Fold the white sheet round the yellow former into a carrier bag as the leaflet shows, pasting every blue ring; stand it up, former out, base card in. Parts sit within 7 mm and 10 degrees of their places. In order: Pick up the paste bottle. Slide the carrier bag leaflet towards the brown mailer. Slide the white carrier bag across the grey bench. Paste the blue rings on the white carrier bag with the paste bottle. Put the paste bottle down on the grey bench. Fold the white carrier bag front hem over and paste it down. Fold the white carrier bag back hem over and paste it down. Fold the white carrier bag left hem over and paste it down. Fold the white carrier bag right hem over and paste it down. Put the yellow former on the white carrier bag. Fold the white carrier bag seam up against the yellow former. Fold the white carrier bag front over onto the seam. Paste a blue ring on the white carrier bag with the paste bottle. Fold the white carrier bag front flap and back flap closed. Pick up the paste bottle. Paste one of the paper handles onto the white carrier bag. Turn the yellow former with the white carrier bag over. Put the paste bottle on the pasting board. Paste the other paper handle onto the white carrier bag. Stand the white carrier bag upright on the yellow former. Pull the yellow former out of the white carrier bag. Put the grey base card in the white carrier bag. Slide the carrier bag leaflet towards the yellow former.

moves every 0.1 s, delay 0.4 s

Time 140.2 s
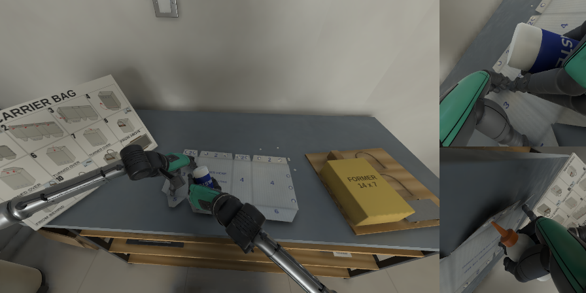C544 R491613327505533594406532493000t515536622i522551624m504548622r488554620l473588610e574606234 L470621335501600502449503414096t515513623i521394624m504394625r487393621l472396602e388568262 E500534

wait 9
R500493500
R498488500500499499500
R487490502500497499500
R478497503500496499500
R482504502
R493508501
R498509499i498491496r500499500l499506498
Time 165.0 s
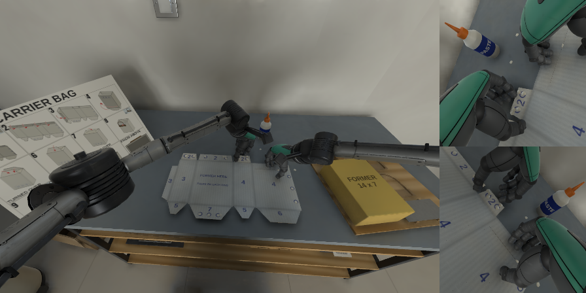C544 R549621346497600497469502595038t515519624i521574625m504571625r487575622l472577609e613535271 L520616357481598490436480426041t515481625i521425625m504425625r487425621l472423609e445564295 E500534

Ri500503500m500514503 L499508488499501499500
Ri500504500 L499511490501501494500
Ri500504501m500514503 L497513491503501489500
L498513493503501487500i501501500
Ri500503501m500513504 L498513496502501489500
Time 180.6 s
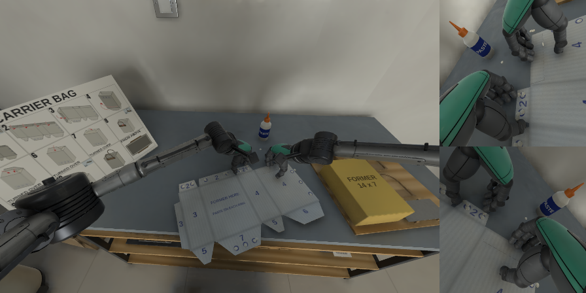C544 R549621346498600498469501595040t515519624i521574626m504574626r487575622l472577609e613535271 L519621349501600497433498426040t515481624i521426626m504425626r487425621l472423609e430573288 E500534

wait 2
R491494504496500498500 L489494500i500499499
R479483509494500496500 L477482500499500500500e478491499
R465479517495500495500m500501500 L464479502m500501499e468489496
R456485520496500495500m500498499 L454486502500500499500i500501500e463492490
R450492522496500496500 L448495501e461495485
R448496524496500496500m500498499 L445498502e461494481
R447497525497500496500 L444499502500501500500e462493479
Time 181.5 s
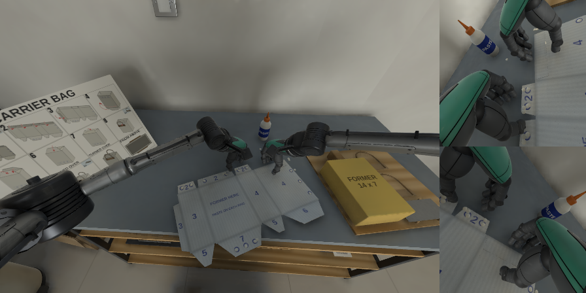C544 R539615350503600492469509595041t515519624i521574626m504577626r487575622l472577609e607532278 L508615349501600496433498426041t515480624i521425625m504425626r487425621l472423609e421570287 E500534

R446497524497500496500 L444499502e464492478
R446497524497500496500 L444499502500500499500e467491477
R450497522497500496500 L448498502e471490478
R469498513499500497500 L467500501500500500500
R489500504 L489501500
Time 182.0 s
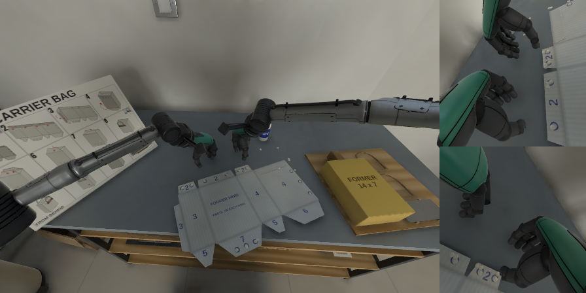C544 R514613362509598485470517594040t515519624i521574626m504574625r487575622l472577609e579532295 L482614350501600497433499426040t515481624i521426625m504426625r487425621l472423609e401567277 E500534

hold
L502499500
L500500500500500500500
hold
R500500501
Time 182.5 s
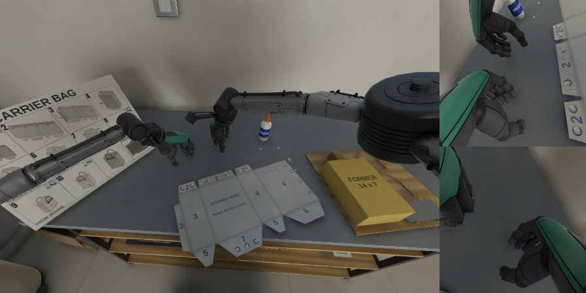C544 R501612368513597482471521593040t515519624i521574626m504574625r487575622l472577609e562535299 L467613351502600498433500426040t515481624i521426625m504426625r487425621l472423609e393564271 E500534

hold
hold
hold
hold
R500512499 L500513499
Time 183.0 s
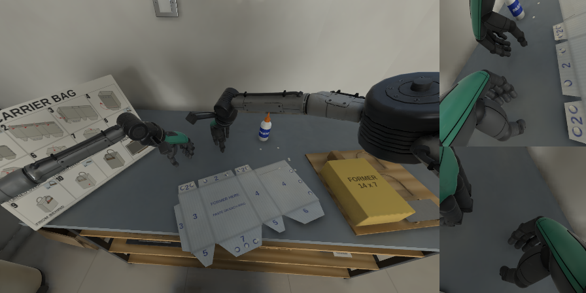C544 R501612368513598482471521593040t515519624i521574626m504574625r487575622l472577609e562535299 L467613351502600498433500426040t515481624i521426625m504426625r487425621l472423609e393564271 E500534

R500524498 L500525499
R499525497 L500526499
R499515498 L500516500
R499507498 L500508499
Ri500501500
R500506499499500500500 Lt501500500i500499500
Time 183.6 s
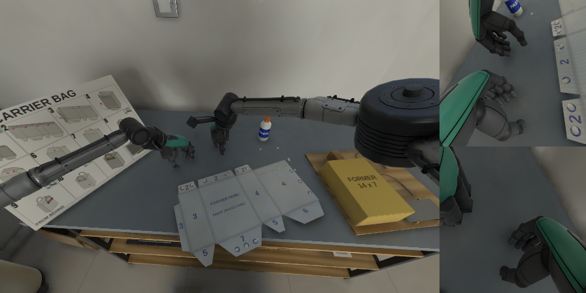C544 R501619367513597482471521593040t515519624i521574626m504574625r487575622l472577609e561539299 L468621350502600497433500426040t515481624i521426625m504426625r487425621l472423609e394567270 E500534

Lm500499501
R500505497i501501500
R500504493i501502500 L499507499i500499501
R499503490e503494500 Lt501501501m500498502
R499502491
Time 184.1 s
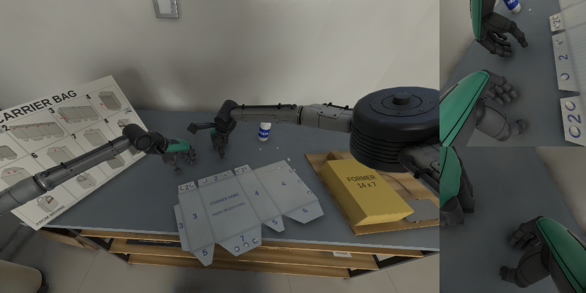C544 R501620368512598483471519594040t515519624i520573625m504574625r487575622l472577609e561539300 L468621351503600498433501426039t514480624i521426625m504426625r487425621l472423609e395568271 E500534

R500502495i501500501 Lm500497501
R500499497 Lm500497501
R500497497 Lt501501500
R500495496i500499500 Li500498500m500497501
R500494495 Lm500496501
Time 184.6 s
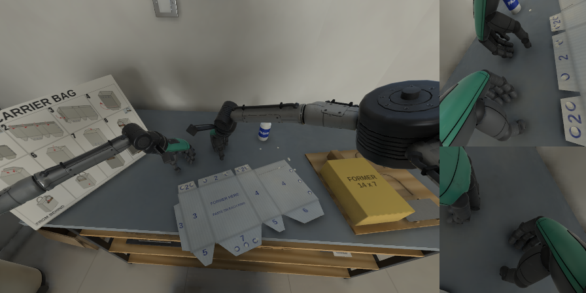C544 R500619365512598483471520594041t515519624i521575625m504574625r487575622l472577609e563537300 L468621351503600499433501426039t515480625i521426626m504427625r487425621l472423609e394567271 E500534

R499494494
R499495493
R499497492 Lt502501500
R499498491 Li500498500
R498499489 Lm500495502
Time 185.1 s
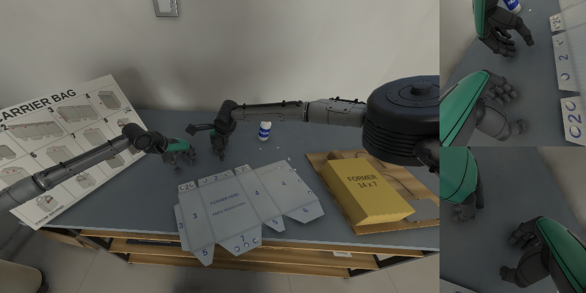C544 R500617362513598483471520594040t515519624i522575626m504574625r487575622l472577609e565535299 L468621351503600499433501426039t515480624i521426625m504427625r487425621l472423609e394567271 E500534

R499501488
R499504489
R499506491501500501500
R500508492504500505500
R502510493508500509500e520501495 Lm499494502
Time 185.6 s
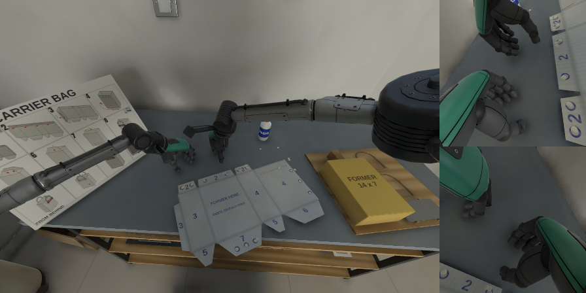C544 R499616356513598483471520594040t515519624i522575626m504574625r487575622l472577609e567533299 L468621351503600499433501426040t515480624i521426625m504427625r487425621l472423609e394567271 E500534

R502512494508500511500e519504495 Lt501502501
R501512496507500509500
R501509498504500505500
Li500501500
R500506500i499500500 Lm500494502
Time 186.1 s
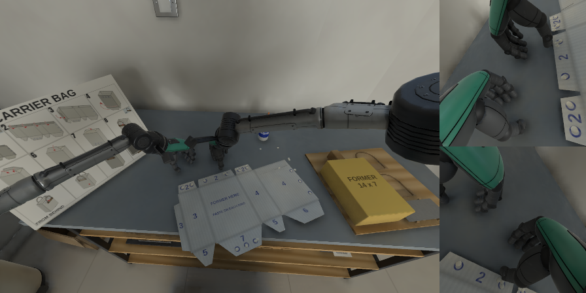C544 R499620353504599491470510595040t515519624i522575626m504574625r487575622l472577609e574534297 L468621351503600499433501426040t515480624i521425625m504426625r487425621l472423609e395567271 E500534

Rm500501501 Lt502502500
L500505501
L501493507497500504500t502503500
Rt501500500 L503480517496499508500
Ri500501500m501502501 L506476531496499509500t499500500m500499500
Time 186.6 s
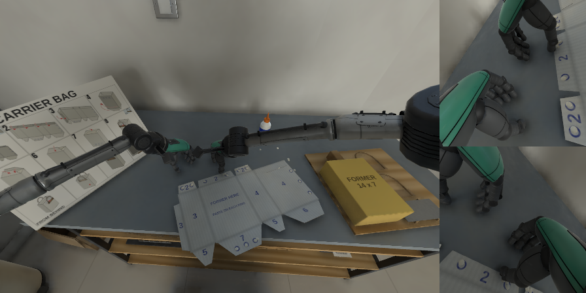C544 R499621353497600497469502595040t515519624i521574625m504574625r487575622l472577609e577536297 L468621351503600499433501426040t515480624i521425625m504426625r487425621l472423609e395568271 E500534

Rm501503502 L507482540496500510500t498498500m500504499
L508494543496500510500m500505499
L507504540497500509500m500503499
Ri500502501m500504502 L504511523498500506500
L501514507
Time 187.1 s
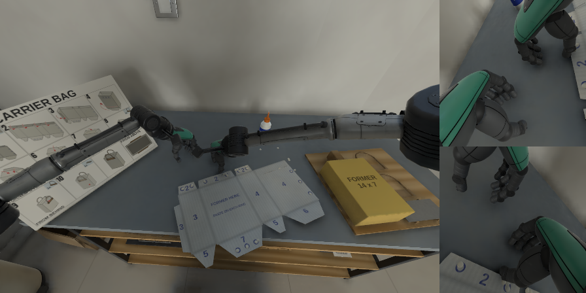C544 R499621352497600497469502595039t515519624i521573625m504573624r487575622l472577609e577536297 L469614362490599492434488426043t516482625i521426625m504422626r487425621l472423609e405564282 E500534

Rm500505502 L499515499
L499514497
Ri500502500m500505502 L499508495
L499503492e490500496
Ri500503500 L498503492
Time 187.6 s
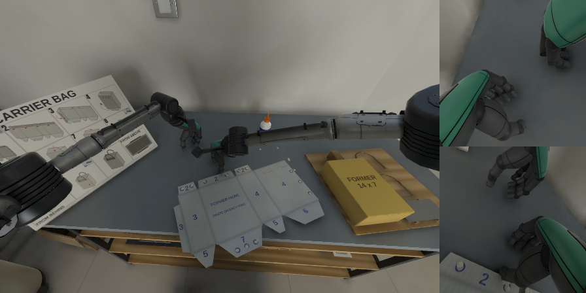C544 R499621352497600497469502595039t515519624i521574626m504573625r487575622l472577609e577536297 L471618372481598489436479426040t515481625i521426625m504425625r487425621l472423609e418563290 E500534

Rm500506502 L499502495
L499500497
L499497497
L499495497
Ri501501500m501507503 L499494496
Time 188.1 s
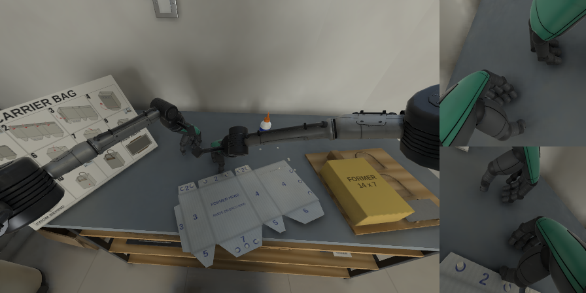C544 R499621352497600497469502595040t515519624i521575625m504573625r487575622l472577609e577535297 L470620369482598490436480426040t515481625i521426625m504425625r487425621l472423609e415563288 E500534

L499495494
L499496493
L499497491
Rm500508503 L498498490
L498499490
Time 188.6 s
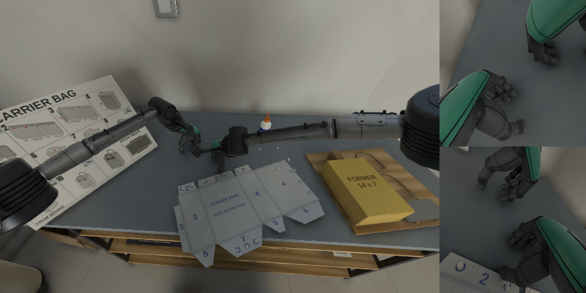C544 R499621352497600497469502595040t515519624i521575625m504573625r487575622l472577609e577535297 L470617366481598489436480426040t515481625i521426625m504425625r487425621l472423609e412563287 E500534

Ri499500500 L499501489
L499503489
Rm500509503 L499506490500500499500
Ri500499500 L497509492502500494500
L496511494503501488500
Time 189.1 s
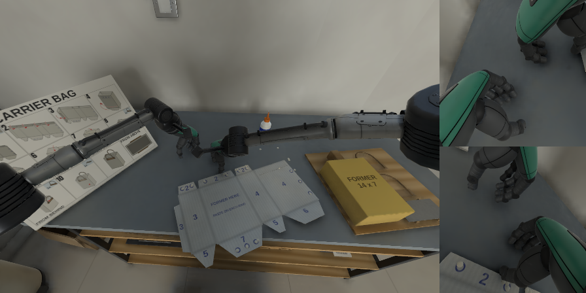C544 R499621352498600497469502595040t515519624i521575625m504573625r487575622l472577609e577535297 L469616361481598489436480426040t515481625i521426625m504425625r487425621l472423609e408563284 E500534

L495512496504500487500
Rm500510503 L497512498503500489500
L498508500502500494500
L499507500500500498500
hold
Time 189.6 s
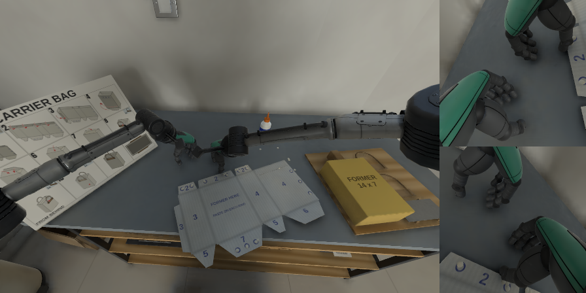C544 R499621352498600497469502595040t515519624i521575625m504573625r487575622l472577609e577535297 L468620357495600494433492426040t515481625i521426625m504425625r487425621l472423609e401567277 E500534

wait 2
Rm500510503 Li500498501
hold
Li500497501
Lm501498501
Li500497500
hold
Li500496500
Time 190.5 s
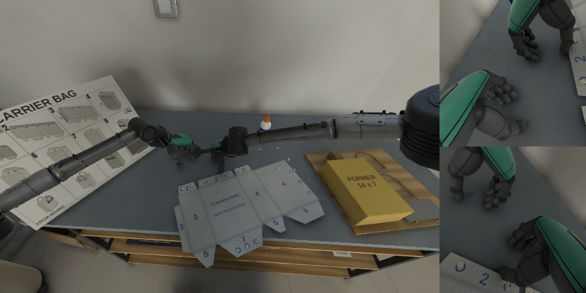C544 R499621352498600497469502595040t515519624i521574625m504574625r487575622l472577609e577535297 L468621357501600497433498426040t515481625i521426625m505426625r487425621l472423609e399568275 E500534

Rm500510504
Lm500498502
hold
Lm499497502
hold
hold
Rm500511503 Li500500501
hold
Li500501500
Rm500511502 Lm500496501
Li500502500
Li500502500
hold
Rm501510503 Li500503499m500495501
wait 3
Lm500495502
hold
hold
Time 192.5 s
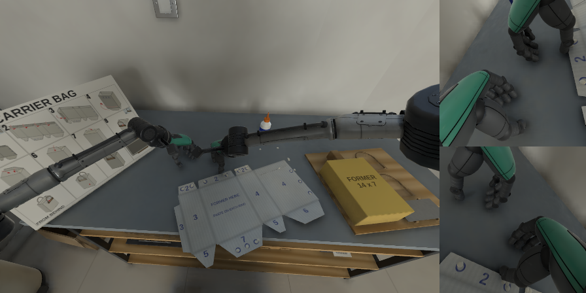C544 R499621352498600497469502595040t516519624i521574625m504575625r487575622l472577609e577535297 L468621357501600497433498426040t515481625i521427625m504426625r487425621l472423609e399568275 E500534

Li500500501
hold
hold
Rm500510503 Lm500495502
hold
hold
Li500499500
hold
hold
hold
Li501498500
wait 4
Li499499500
hold
hold
hold
Li500500499
hold
Li500501500
hold
hold
Lm499495502
hold
Rm500510504
hold
hold
hold
Rm500511503
hold
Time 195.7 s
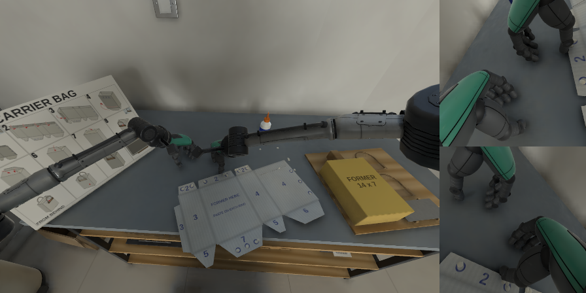C544 R499621352498600497469502595040t516519624i521574625m504574626r487575622l472577609e577535297 L468621357501600497433498426040t515481625i521426625m504426625r487425621l472423609e399568276 E500534

Lm500495503
Rm500511502
hold
Lm500495502
hold
hold
hold
hold
hold
Lm500494501
hold
hold
hold
hold
Rm501510503
hold
Lm500495502
hold
R500506501
hold
Rm500510503
hold
hold
Li500500501
hold
hold
Lm500495502
hold
Li500499500m500496502
hold
Li500499499
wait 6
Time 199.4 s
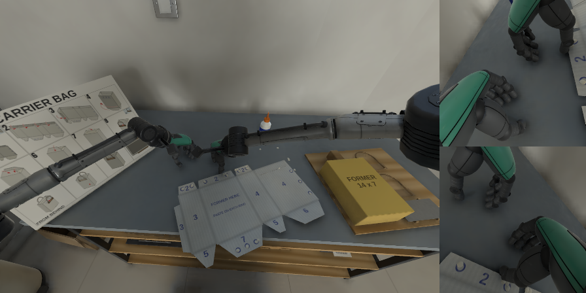C544 R499621352498600497469502595040t516519624i521574625m504574625r487575622l472577609e577535297 L468621357501600497433498426041t515481625i521425625m504425625r487425621l472423609e399568275 E500534

hold
hold
Rm500510503
hold
hold
hold
hold
hold
Lm500496501
hold
hold
hold
Lm499496502
hold
hold
hold
Lm500496502
hold
hold
hold
hold
hold
hold
hold
Lm500496503
hold
hold
hold
Lm500496502
hold
hold
hold
Lm500495501
hold
hold
hold
hold
hold
Lm500496502
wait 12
R501493501501491498500t499494500i500506500m501517502r500506500l500505500 L505488493498496500500t500506500i500495501m500490502r500495500l500495500
R503480502504482496500t499492500i500508500m501521502r500508500l501506500 L513472485499491499500t500512500i500489500m500482501r500489500l500489500e491490498
R506473504505479496500t500493500m500510499l500505500 L523467476501489499500t500516500i500485500m500483499r500484500l500486499
R512474506506479496500m499495498l500503500 L530475465501488499500t500517500i500483500m500487499r500484500l500487497
R518480509506478496500m499490498e514481492 L537484457501488499500t500517499i500483500m500488499r500487500l500488495
R523485513506479496500e513483492 L540490455501489499500t500515498m500489499r500489500l500489495
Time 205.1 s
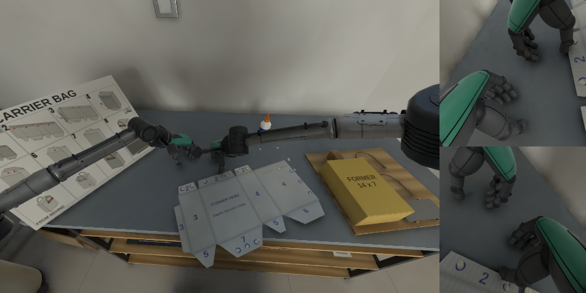C545 R500617352501600500458501591055t515515624i521580625m505590627r487580622l473582609e579532295 L471615353502600496438498422054t515486625i521420626m504415627r487419622l472416610e397566274 E500534

R525488515506479496500 L542492455501489499500i500493498r500492500
R526489516506479496500 L543492454501489498500r500493500l500495497
R528488516507479496500m500499500 L543491453501489498500i500497499
R528489516507479495500 L542492453501489499500
R528490516507478495500 L542492453501489499500
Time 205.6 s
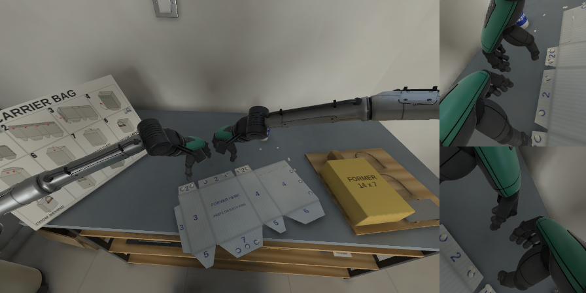C544 R509607358506599512426496567057t515511624i521582625m504583625r487583622l472585609e586523292 L490607332505600500456502410096t515511623i521397625m504395625r487398622l472398604e399569274 E500534

R528490516506478496500 L542492453501489499500e550517514
R528490516506478496500 L542492453501489499500e557515513
R526490515507480496500 L539492457501490499500e558512509
R516494509505487497500 L525495472501494500500
R506497503 L509498489
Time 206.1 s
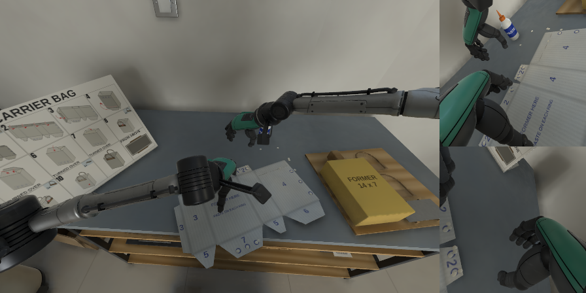C544 R523602366507596526407497538056t515511624i521582625m504582625r487583622l472585609e596530287 L510602310508600503473505404096t515512623i521394624m504394625r487393622l473397603e419579280 E500534

Ll499499499
hold
hold
hold
R501500500 L501501500
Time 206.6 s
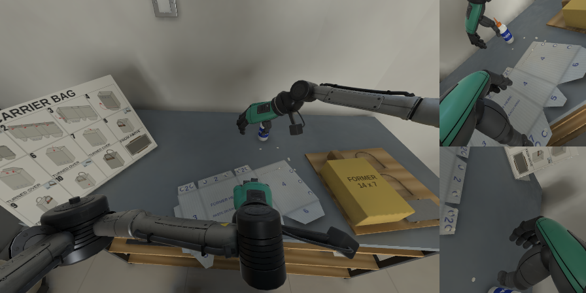C544 R531598371505594534401499515056t515511624i521582625m504582625r487583622l472585609e597534286 L522600295508599506485508401096t515512623i521394624m504394625r487393622l473397603e435583282 E500534

hold
hold
hold
hold
hold
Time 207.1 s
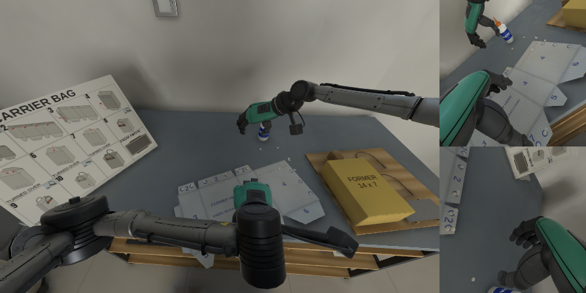C544 R532598371505594534401500515056t515511624i521582625m504582625r487583622l472585609e598534286 L522600295508599506485507401096t515512623i521394624m504394625r487393622l473399604e435583282 E500534

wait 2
B499497501
B497491503
B495485505
B493480506
B491475507
B490470509
B488465511
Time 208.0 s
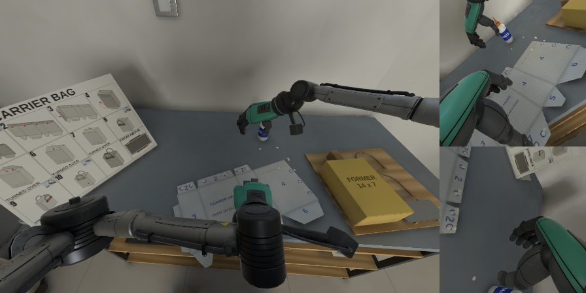C544 R532598371505594534401500515056t515511624i521582625m504582625r487583622l472585609e598534286 L523600295508599506485507401096t515512623i521394624m504394625r487393622l473399604e436583282 E500534

B487461512
B486457513
B485454514
B483451515
B482448516
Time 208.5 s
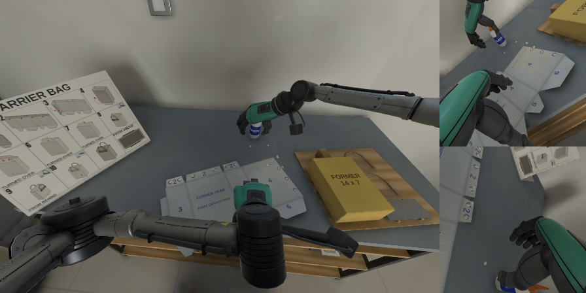C544 R532598371505594534401500515056t515511624i521582625m504582625r487583622l472585609e598534286 L523600295508599506485507401096t515512623i521394624m504394625r487393622l473399604e435583282 E500534

B482446516
B482446516
B482445517
B482445517
B482446516
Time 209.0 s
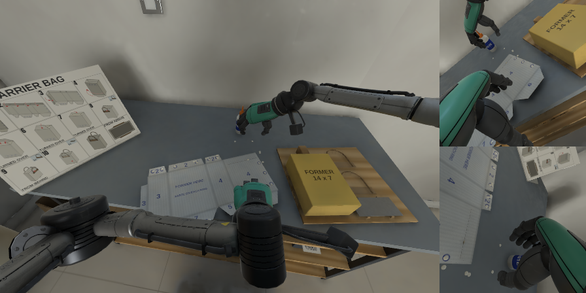C544 R532598371505594534401500516056t515511624i521582625m504582625r487583622l472585609e595534287 L522600295508599506485507401096t515512623i521394624m504394625r487393622l473398604e433583284 E500534

B482447516
B483448516
R500500500 B484451515
B485455514
B486458513
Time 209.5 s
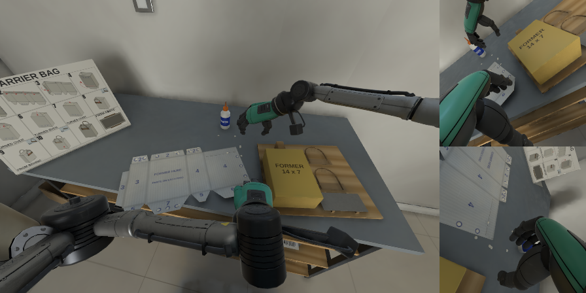C544 R532598371505594534401500516056t515511624i521582625m504582625r487583622l472585609e598534286 L522600295508599506485507401096t515512623i521394624m504394625r487393622l473398604e435583282 E500534

B487462511
B488466510
B490471509
B492475508
B494481506
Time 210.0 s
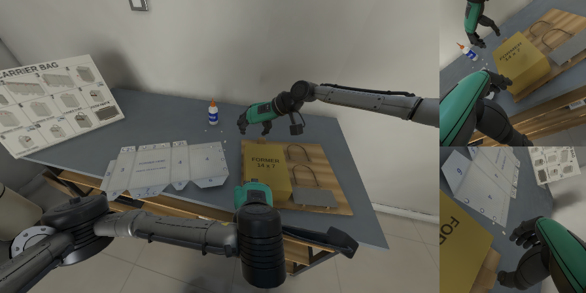C544 R532598371505594534401500516056t515511624i521582625m504582625r487583622l472585609e596534286 L522600295508600506485507401096t515512623i521394624m504394625r487393622l472398603e433583283 E500534

B495487504
B497493502
hold
hold
hold
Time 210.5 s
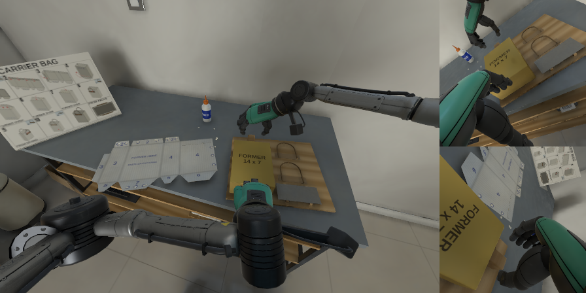C544 R532598371505594534401499516056t515511624i521582625m504582625r487583622l472585609e597534286 L522600295508600506485507401096t515512623i521394624m504394625r487393622l472398603e434583282 E500534

hold
hold
hold
hold
hold
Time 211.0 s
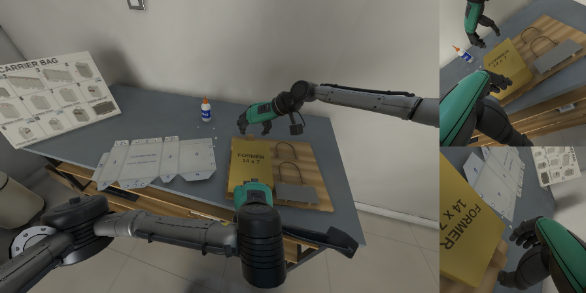C544 R532598371505594534401500516056t515511624i521582625m504582625r487583622l472585609e598534286 L523600295508599506485507401096t515512623i521394624m504394625r487393622l472397603e435583282 E500534

hold
R496499503500499500500 L499500503500499500500
R492499505500498500500 L498499505500498500500
L498499504
R498500501
hold
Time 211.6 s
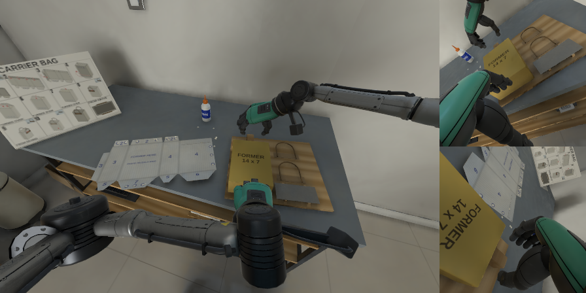C544 R532598371505594534401500515056t515511624i521582625m504582625r487583622l472585609e597534286 L522600295508599506485507401096t515512623i521394624m504394625r487393622l472397603e435583282 E500534

hold
hold
hold
hold
hold
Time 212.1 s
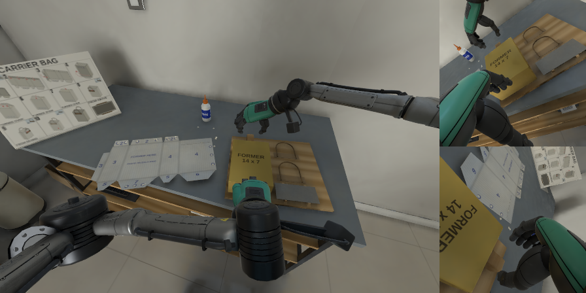C544 R530598373504594534401500514056t515511624i521582625m504582625r487583622l472585609e596535287 L522600297508599506487507401096t515512623i521394624m504394625r487393622l472397603e435583282 E500534

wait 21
R504518506 L503521506
R507534511500499499500 L506540512500499500500
R506533510 L504533514
R503520507 L502512513
R501514504 L501500508
R500512503
R500508502e496502502
